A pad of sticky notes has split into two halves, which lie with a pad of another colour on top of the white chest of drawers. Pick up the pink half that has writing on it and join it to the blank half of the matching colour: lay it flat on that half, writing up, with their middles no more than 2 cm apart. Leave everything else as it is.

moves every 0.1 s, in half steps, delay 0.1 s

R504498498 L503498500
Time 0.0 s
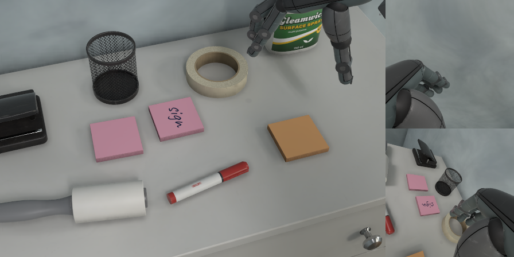C548 R542626394500600500411500546114t518487647i525624648m505625649r485625645l467623622e645539384 L391622166450517585579469553114t518513647i525376648m505376649r485375645l467377622e503602079

Rm500498500
Ri497500500m500477498r500488501l500497501
Ri495500500m500448482r500451492l502474508
Ri494500499m502436454r502430465l507437495
Rm503455450r503442437l509429462
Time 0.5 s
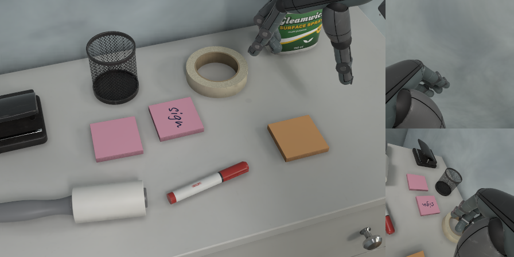C548 R542626394500600500411500546091t518487647i520622649m505570628r485574634l469590630e645540384 L391622166450517585579469553114t518513647i525376648m505376649r485375645l467377622e503602079

Ri498502499m502481465r503474445l506455446
Rl501488458
Rm500499492l500500484
Ri499500500m500500494r500500498l500501493
R498502503498506503500t500503501i500496500l501501496
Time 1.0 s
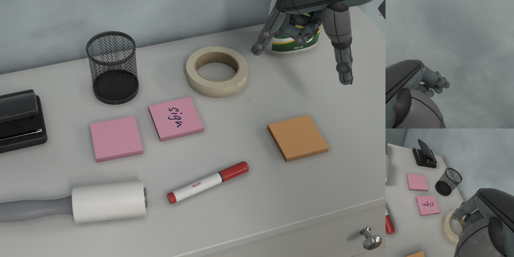C548 R542626394500600500411500546081t518487647i518621649m507552591r488548579l474545575e645540384 L391622166450517585579469553114t518513647i525376648m505376649r485375645l467377622e503602079

R488508509493514510500t500507501i500493500
R479516512488520516500t500510501i500496500
R471522516486526519500t500506500i500495500
R464528518483530523500t500504500
R459530522482534524500t500504500
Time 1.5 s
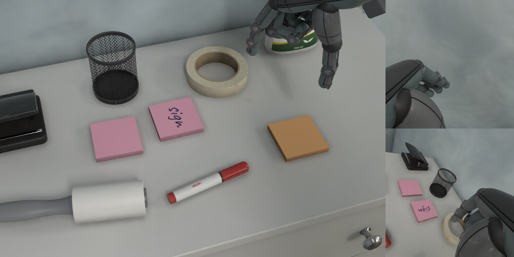C548 R538629396491599494417496556067t518497648i518613649m507552588r488548578l475546571e649556385 L391622166450517585579469553114t518513647i525376648m505376649r485375645l467377622e502602079

R457530521481536526500t500507501i500495501m500500499l500500499
R457530521481536526500t499500500i499500500m501500500l501500500
R459530519481536526500t500499500i500501500m500500501l501500500
R460532520481536526500t500506500i500494500m500500499r500500499l500500499
R459532519481536526500t501516501i501485501m500500496r500500496l500500497
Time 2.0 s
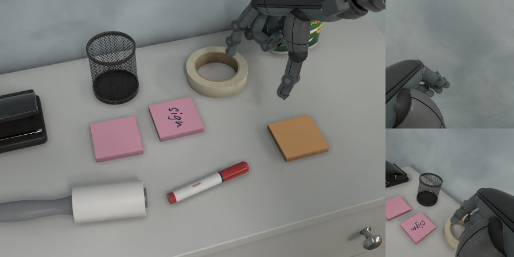C548 R526636401468593483438493578061t518501648i518609650m507552588r488548578l475546571e646589382 L391622166450517585579469553114t518513647i525376648m505376649r485375645l467377622e502602079

R459534519481538526500t500498500i500502500m500500499r500500499l500500499
R458534516481538526500t500496499i500506499m500500502r500500502l500500501
R458538513481538526500t500491499i500510499r500500502
R460538510482536524500t500497499r500500501
R471530506486528519500
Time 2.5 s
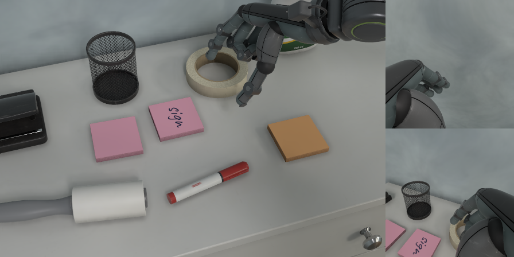C548 R516644405447583482463496593061t518501648i518610649m507552588r488548578l474546570e639612376 L391622166450517585579469553114t518513647i525376648m505376649r485375645l467377622e502602079

R483516503
hold
hold
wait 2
R503498500
hold
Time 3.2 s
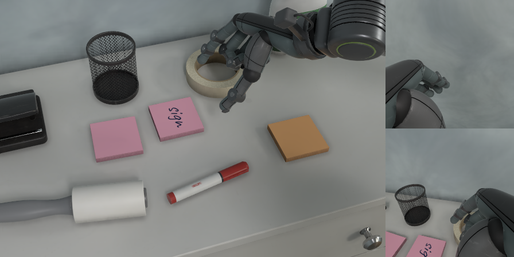C548 R513646405442580483469498595062t518501648i518611649m507552588r488548578l474546570e637617373 L391622166450517585579469553114t518513647i525376648m505376649r485375645l467377622e503602079

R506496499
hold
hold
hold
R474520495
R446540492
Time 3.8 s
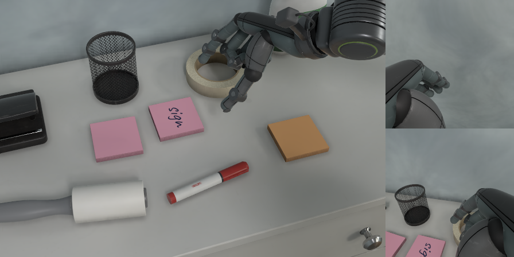C548 R514645405442580483469498595062t518501648i518611649m507552588r488548578l474546570e637618373 L391622166450517585579469553114t518513647i525376648m505376649r485375645l467377622e503602079

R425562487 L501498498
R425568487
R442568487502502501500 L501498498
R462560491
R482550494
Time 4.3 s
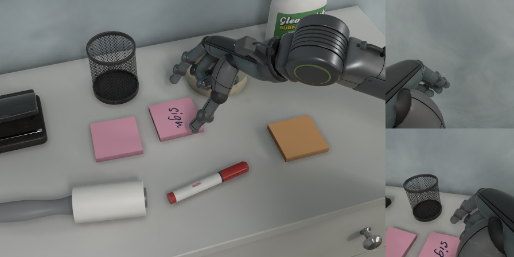C548 R499658403442579483469498595062t518501648i518611649m507552588r488548578l474546570e620638362 L390622166450517585579469553114t518513647i525376648m505376649r485375645l467377622e502602079

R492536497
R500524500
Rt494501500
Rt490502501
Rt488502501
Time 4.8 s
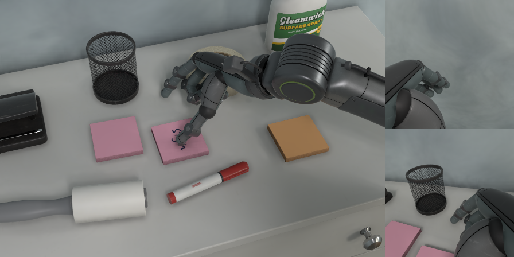C548 R498663402441579482469499595064t526500648i518611649m507552588r488548578l474546570e618640360 L391622165450517585579469553114t518513647i525376648m505376649r485375645l467377622e503602079

Rt487503500 L500498503
R502512501t485503500
R503494500t484504499
R504472495t483504499
R510452480506502502500t484504499
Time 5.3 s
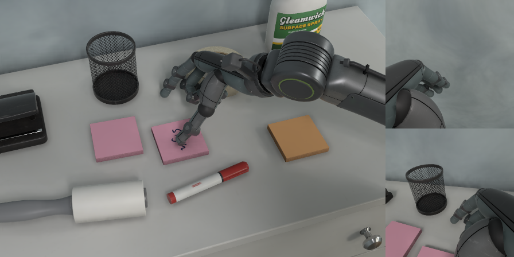C548 R497662402442579481469500595063t521500648i518611649m507552588r488548578l474546570e617639361 L391623165450517585579469553114t518513647i525376648m505376649r485375645l467377622e503602079

R518446459504500505500t489503499
R521470441501500508500t503499500 L506496499
R522506437500500507500t509498501
R515538454498500506500t509498501
R507550473 L501498498
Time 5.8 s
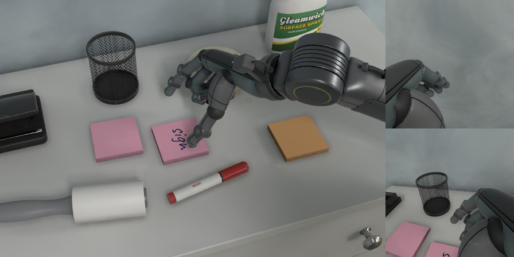C548 R500656394439577483470497595061t512502648i518611649m507552588r488548578l474546570e622640359 L391622166450517585579470553114t518513647i525376648m505376649r485375645l467377622e503602079

R502546491t502499500
R501536498
R504520501
hold
Rt498500500
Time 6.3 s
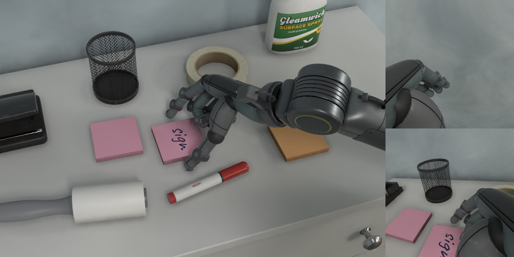C548 R501664391438576482470498595062t520501648i518611649m507552588r488548578l474546570e623645352 L390622165450517585579469553114t518513647i525376648m505376649r485375645l467377622e502602079

hold
R502504501t496499500
Rt496500500i499499500
Rt497504500i500496500
R504502501t497503500
Ri500496500
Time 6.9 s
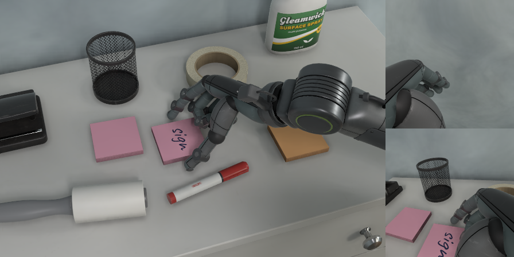C548 R501664390438576482470498595060t521502648i518608649m507552588r488548578l474546570e623645352 L391622165450517585579469553114t518513647i525376648m505376649r485375645l467377622e503602079

Rt497504500i500496500
Ri500496500
Ri500496500
Rt497504500i500496500
Ri500496500
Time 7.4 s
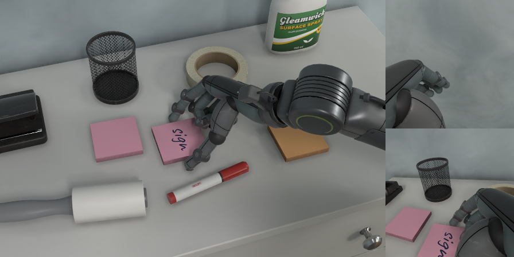C548 R501664390438576482470498595056t521502648i518602649m507552588r488548578l474546570e623645352 L390622165450517585579469553114t518513647i525376648m505376649r485375645l467377622e502602079

Rt497505500i500496500
Ri500496500
Rt497505500i500495500
Rt497505500i500495500
Rt497505500i500495500
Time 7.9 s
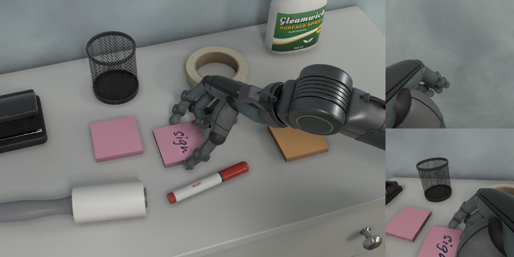C548 R501664390438576482470498595051t521505648i518597649m507552588r488548578l474546570e623645352 L390622165450517585579469553114t518513647i525376648m505376649r485375645l467377622e502602079

Rt497504500i500498500m500500499
Rt497507500i500494499m500500496r500501497l501501498
R502498501r500500496l501501497
R499480502t497509500i500494499m500500496
R494458501502502501500m500500496r500500497l500500497
R477436501502504501500t500509500i501493500m500500496r500500497l500500497
R460432500500506500500
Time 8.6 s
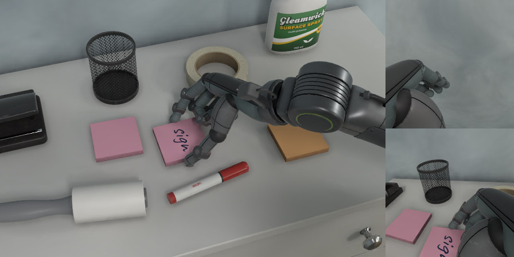C548 R500660391438576483471498596050t518506648i517595649m507552582r488548574l475547566e622644354 L390622166450517585579469553114t518513647i525376648m505376649r485375645l467377622e502602079

R438454499t502508500m500500497r500501497l500501497
R430484500500504500500
R447504501m500501497
R473504500500502500500r499501498l500501499
hold
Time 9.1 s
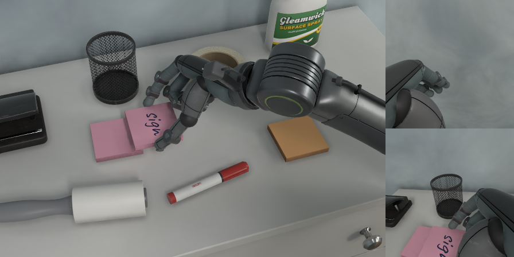C548 R488654391437576485474498596050t519506648i518596649m507552578r488549570l474548563e607647354 L390623165450517585579469553114t518513647i525376648m505376649r485375645l467377622e502602079

hold
hold
R472506504
R442514507500502500500
R424522508
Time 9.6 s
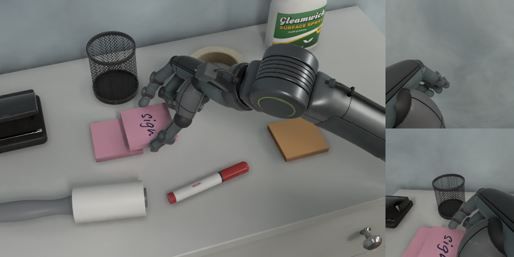C548 R486655391437576485474498596050t519506648i518596649m507553577r488549569l474549562e602648353 L391622165450517585579470553114t518513647i525376648m505376649r485375645l467377622e503602079

R432530507
R456532505t502507500i500493499r500501500
R479530502
R494520501
hold
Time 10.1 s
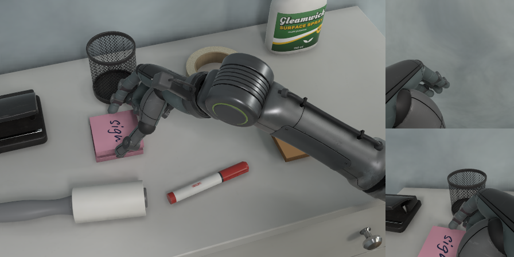C548 R474661392437577485474498597050t521506648i517595649m507553577r488550569l474549562e592651348 L390622165450517585579469553114t518513647i525376648m505376649r485375645l467377622e503602079

hold
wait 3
R504498501t499504500i500497500
R503496502t499500500i500500501
Rt500499500i500501500
R502496501
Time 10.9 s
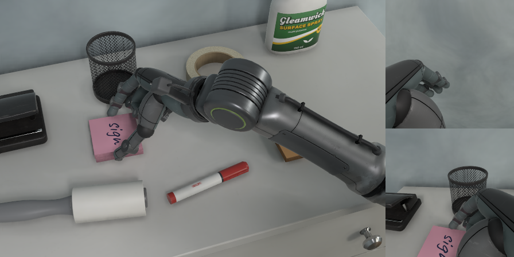C548 R474662392437577485475498597051t521506648i517596649m507553577r488550569l474549562e592651348 L390622165450517585579469553114t518513647i525376648m505376649r485375645l467377622e503602079

Rt500499500i500501499
R503492500t500499500i500501500
R507472500t500495500i500505500m500500501
R513448502t499494500i500511500m500499505r500500503l501498503
R527422507t498496500m500500507r500500505l500499503
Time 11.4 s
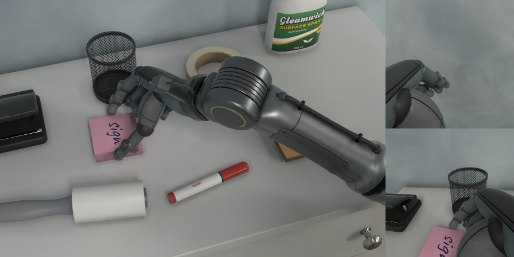C548 R474660392437577485475498597055t521503648i517599649m507553577r488550569l474549562e592650349 L390622165450517585579469553114t518513647i525376648m505376649r485375645l467377622e503602079

R540408510t498500500i501506500m500500507r500499504
R554404515t498502500m500500506l501498504
R559412514t499503500r500500502l501498504
R546440512t499503500r500500502l501499505
Rm500500501r500500502l500500502
